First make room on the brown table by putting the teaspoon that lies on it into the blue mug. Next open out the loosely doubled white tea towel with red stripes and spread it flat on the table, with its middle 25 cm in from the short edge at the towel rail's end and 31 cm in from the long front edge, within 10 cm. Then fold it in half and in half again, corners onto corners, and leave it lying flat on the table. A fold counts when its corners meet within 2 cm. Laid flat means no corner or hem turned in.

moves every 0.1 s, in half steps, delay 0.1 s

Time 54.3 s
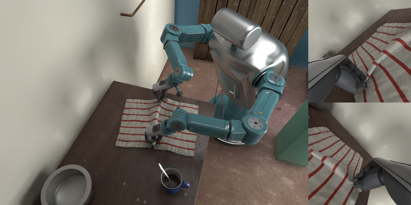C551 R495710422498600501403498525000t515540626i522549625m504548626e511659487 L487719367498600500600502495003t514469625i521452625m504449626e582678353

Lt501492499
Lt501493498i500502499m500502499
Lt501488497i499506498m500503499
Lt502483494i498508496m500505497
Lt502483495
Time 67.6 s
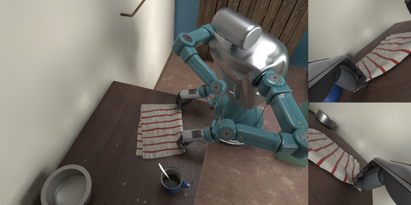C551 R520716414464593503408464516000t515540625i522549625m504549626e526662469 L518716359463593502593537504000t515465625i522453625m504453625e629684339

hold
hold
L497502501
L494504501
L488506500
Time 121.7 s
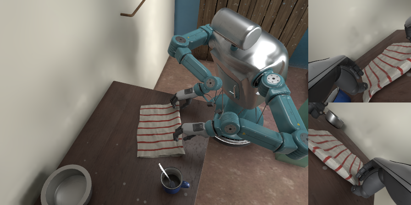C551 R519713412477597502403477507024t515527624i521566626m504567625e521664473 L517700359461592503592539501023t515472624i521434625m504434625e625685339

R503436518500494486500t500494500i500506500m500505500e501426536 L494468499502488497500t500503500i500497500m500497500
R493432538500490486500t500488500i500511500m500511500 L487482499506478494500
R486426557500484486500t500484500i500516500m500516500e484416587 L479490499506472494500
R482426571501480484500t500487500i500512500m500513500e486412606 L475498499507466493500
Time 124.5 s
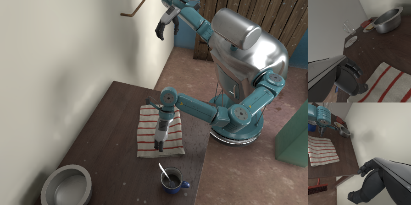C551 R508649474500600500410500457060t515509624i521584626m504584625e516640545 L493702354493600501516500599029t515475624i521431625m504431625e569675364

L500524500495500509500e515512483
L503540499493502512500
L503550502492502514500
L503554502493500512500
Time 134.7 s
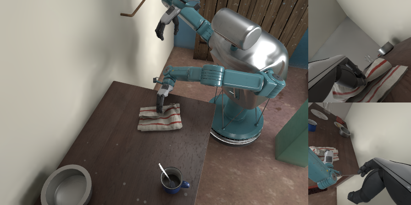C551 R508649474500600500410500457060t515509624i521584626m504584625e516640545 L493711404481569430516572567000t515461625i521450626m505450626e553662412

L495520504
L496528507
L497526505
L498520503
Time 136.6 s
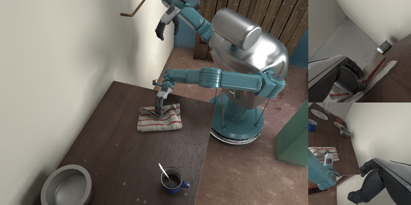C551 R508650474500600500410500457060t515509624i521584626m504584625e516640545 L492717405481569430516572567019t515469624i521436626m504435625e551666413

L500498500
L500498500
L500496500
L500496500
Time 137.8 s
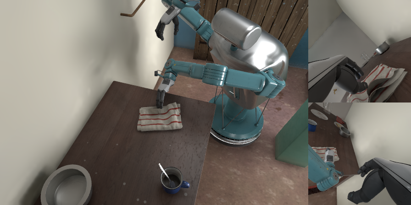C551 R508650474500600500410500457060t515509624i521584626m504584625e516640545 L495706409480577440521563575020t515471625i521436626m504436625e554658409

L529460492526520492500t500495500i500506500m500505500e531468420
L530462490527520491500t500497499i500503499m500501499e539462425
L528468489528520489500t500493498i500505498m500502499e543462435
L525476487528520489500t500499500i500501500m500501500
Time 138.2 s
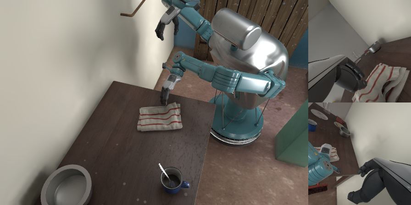C551 R508650474500600500410500457060t515509624i521584626m504584625e516640545 L501699409478588459535547581008t516465624i521443625m504441625e561649394

L520484482530520490500t500496499i500503499m500502500
L517490480531518491500t501493497i500505498m500503499
L515492479530516490500t500501501i500498501m500501501
L515492479530518490500t500501500i500499500m500499500
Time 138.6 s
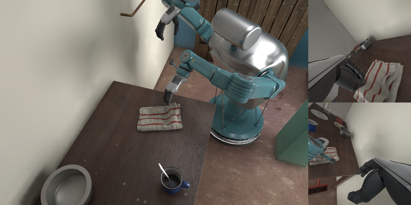C551 R508650474500600500410500457060t515509624i521584626m504584625e516640545 L505696406480596482549526583000t516459622i521447624m504443624e570646379

L514494481529518492500t500497500i500502500m500501500
L513494482528516494500t500502501i500498500m501500500
L511496486523514493500i500497501m500500501
L507496488518510494500t499504501
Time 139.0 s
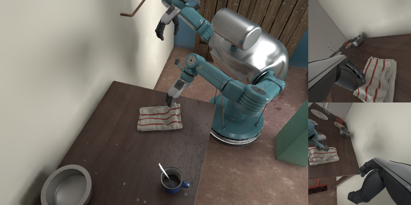C551 R508650474500600500410500457060t515509624i521584626m504584625e516640545 L508694403484599504561506579002t516461624i521445625m504443625e579649366

L504498493
L502500497503502499500
L500500500
hold
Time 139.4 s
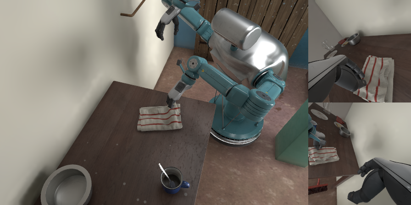C551 R508650474500600500410500457060t515509624i521584626m504584625e516640545 L509694402487599511564500577006t515463624i521443625m504443626e582651362

hold
L502502504496500502500t500506500i500494500m500495499
L506504509490500505500t500511500i500489500m500489499
L511506516481502512500t500514500i500486500m500486500
L513510520473502516500
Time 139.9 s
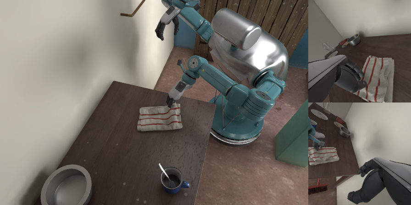C551 R508650474500600500410500457060t515509624i521584626m504584625e516640545 L510694403484598506564506577020t515471624i521435625m504435625e581650364

L516514524470502519500
L516514527470502519500
L518512528468502518500
L518514528467502519500
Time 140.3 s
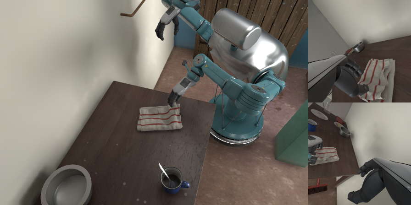C551 R508650474500600500410500457060t515509624i521584626m504584625e516640545 L512697407472595488563528573035t515478624i521428625m504428625e578648368

L516514527467504519500e469482554
L517516525468504520500e474470569
L517516525470502519500e471476574
L514518523471502517500
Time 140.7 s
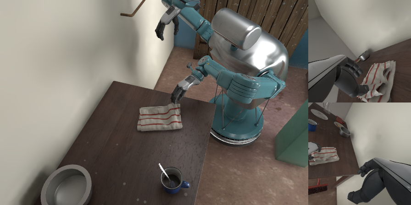C551 R508650474500600500410500457060t515509624i521584626m504584625e516640545 L516699411458584467558553561036t515478624i521428625m504428625e572644380

L508522517475502513500
L505530510482502510500e472508553
L501536503490500505500e479508538
L497536498e483514520
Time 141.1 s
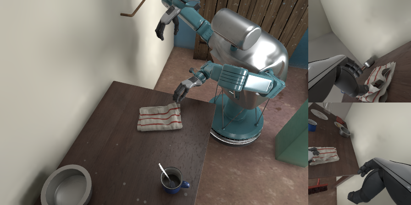C551 R508649474500600500410500457060t515509624i521584626m504584625e516640545 L518704414449572453553569549036t515478624i521428625m504428625e565644392

L494530494
L497520498
L499510502
hold
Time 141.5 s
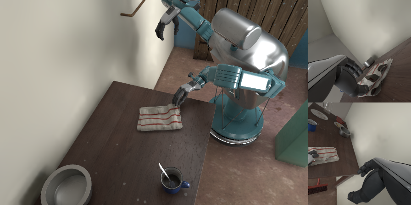C551 R508649474500600500410500457060t515509624i521584626m504584625e516640545 L517710414448571452552571548036t515478624i521428625m504428625e562647395

hold
hold
L496500495t500503500i500497500m500497500
L494502491
L490502489
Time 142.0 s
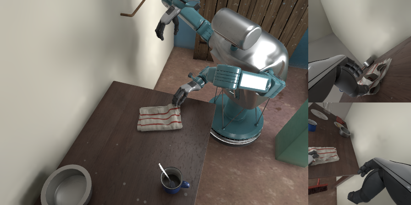C551 R508650474500600500410500457060t515509624i521584626m504584625e516640545 L516710414449571452552571548037t515479624i521427625m504427625e562647395

L489502488
L489502488
L490502489
hold
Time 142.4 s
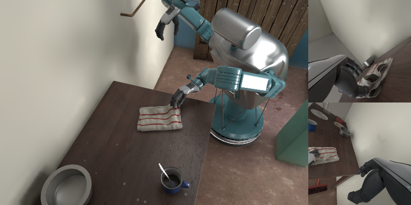C551 R508650474500600500410500457060t515509624i521584626m504584625e516640545 L514711411449571452552571548041t515481624i521425625m504425625e562648393

hold
L500500500
Lt501495500i500505500m500505500
hold
L500502500t500495500i500505500m500505500
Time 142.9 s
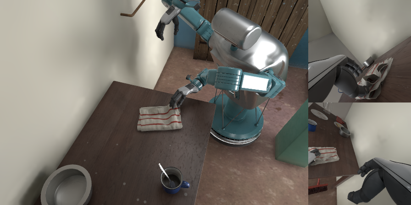C551 R508650474500600500410500457060t515509624i521584626m504584625e516640545 L513711411449571452552571548040t515480624i521426625m504426625e563648393

Lt500496500i500505500m500506500
Lt500496500i500505500m500505500
Li500505500m500506500
Lt500496500i500505500m500506500
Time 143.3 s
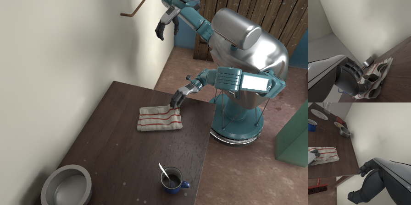C551 R508650474500600500410500457060t515509624i521584626m504584625e516640545 L513711411449571452552571548027t515474624i521433625m504433626e562648393

Lt500496500i500505500m500506500
Lt500496500i500505500m500506500
Lt500496500i500505500m500506500
Lt500496500i500505500m500506500
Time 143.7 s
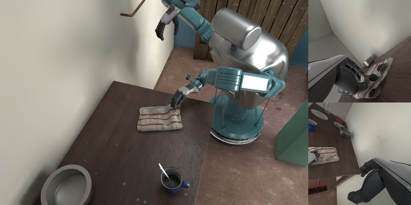C551 R508650474500600500410500457060t515509624i521584626m504584625e516640545 L513711411449571452552571548016t515470624i521439625m504440626e562648393

Lt500496500i500505500m500506500
Lt500496500i500505500m500506500
Lt499496500i500506500m500506499
Lt499495500i500506499m500506499
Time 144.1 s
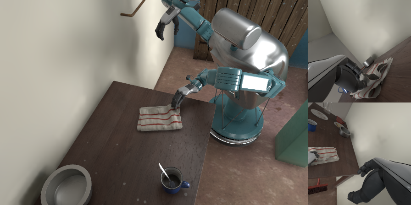C551 R508650474500600500410500457060t515509624i521584626m504584625e516640545 L513711411449571452552571548004t516466624i521445626m504448626e562648393

Lt500495500i500506499
Lt500494500i500506499
hold
Lt501491497i499505498m501504498
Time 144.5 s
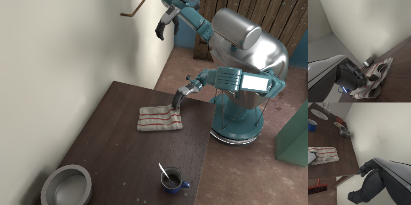C551 R508650474500600500410500457060t515509624i521584626m504584625e516640545 L513711411449571452552571548000t515464625i522448626m504452626e562648393

Lt501485495i499508497m501505497
Lt502481493i498510496m501507497
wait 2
L502502501
hold
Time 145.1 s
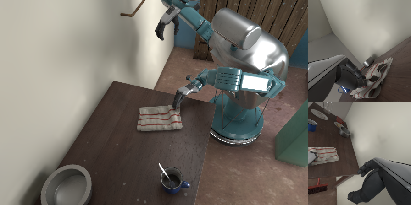C551 R508650474500600500410500457060t515509624i521584626m504584625e516640545 L513711411449571452552571548000t514464625i520451625m504453626e562648393

L502504504
L502504504t502481494
L503504502
L503504502
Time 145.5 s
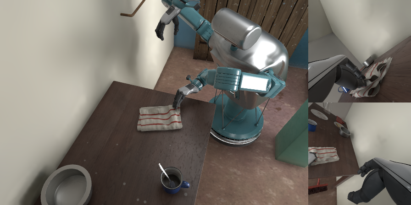C551 R508650474500600500410500457060t515509624i521584626m504584625e516640545 L514712411449571452552571548000t514464626i520451625m504453626e562648393

hold
L501504503
L503504502
L503504502
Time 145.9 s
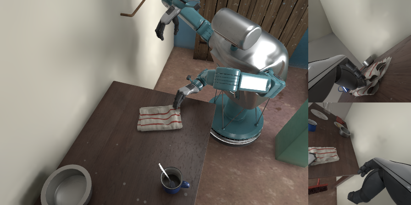C551 R508650474500600500410500457060t515509624i521584626m504584625e516640545 L514712412449571452552571548000t514464626i520451625m504453626e561649394

hold
L501502503
L502502504
L503502502
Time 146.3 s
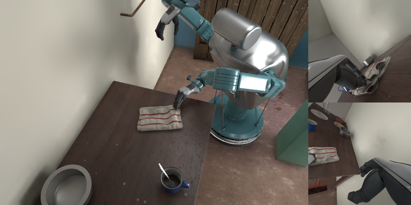C551 R508650474500600500410500457060t515509624i521584626m504584625e516640545 L515713412449571452552571548000t514464626i520451625m504453626e561650394

L502502501
hold
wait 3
L503494499
L504486500
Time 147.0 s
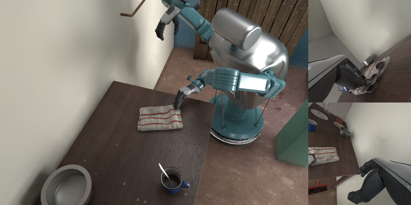C551 R508650474500600500410500457060t515509624i521584626m504584625e516640545 L515713412449571452552571548000t514464626i520451625m504453626e561650394

L506476501
L509474505
L512480507e509482508
L514488508e508480514
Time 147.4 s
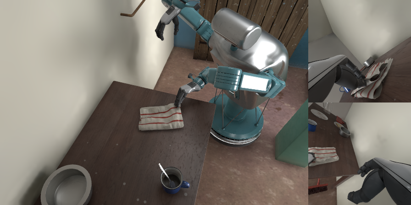C551 R508650474500600500410500457060t515509624i521584626m504584625e516640545 L517709413449571452552571548000t514464626i520451625m504453626e562647393

L512494507e504486512
L509496505e503492511
L505498503e501494506
hold
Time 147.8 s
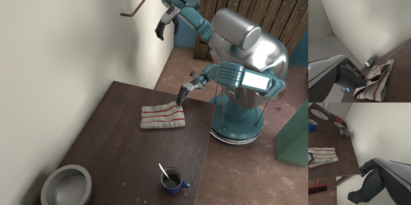C551 R508649474500600500410500457060t515509624i521584626m504584625e516640545 L519707414448571452552571548000t514464626i520451625m504453626e564644396

hold
hold
L499506502
L501512503
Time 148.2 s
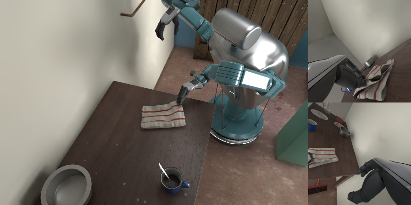C551 R508650474500600500410500457060t515509624i521584626m504584625e516640545 L519708415449571452552571548000t514464626i520451625m504453626e563644396

L501518503e491510511
L501522503e491508515
L500520504e491510515
L499518502m500505497e492508509
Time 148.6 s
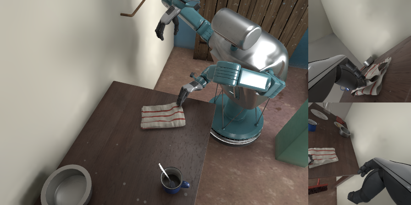C551 R508650474500600500410500457060t515509624i521584626m504584625e516640545 L519711415448571452552571548000t514464626i520451625m504453626e562646398

Lt502487495i500505498m500501498e495506504
L498502499t501496497i501495500m500492499
L498498499t501503499i501489501m500489499
L497498498t501505500i500490500m500487500
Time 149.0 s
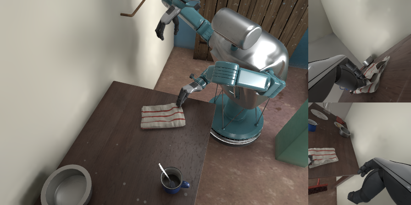C551 R508649474500600500410500457060t515509624i521584626m504584625e516640545 L519713415449571452552571548000t515463624i521449626m504448625e561647399

L500496500i500490499m500492500
L507496504t500503500i500496499
L516496508i500498500e504488517
L523496512e505484526
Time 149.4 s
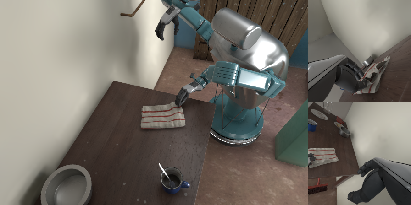C551 R508650474500600500410500457060t515509624i521584626m504584625e516640545 L520712416449571452552570548015t515468624i521438625m504438625e561646400

L527490514503502499500e508484514
L523482512506502494500
L513468506514502485500
L505454503518502478500e543468435
